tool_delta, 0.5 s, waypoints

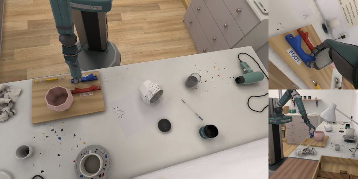R -233 832 406, -22 97 0, 34 7 -94, 15, tips 15 29 124, 21 60 124, 4 58 126. Base. Camera 891, 11 91 39, 99 -12 0

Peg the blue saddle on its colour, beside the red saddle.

R500500502500500500486t500510497i500495498m500495497 B500500500
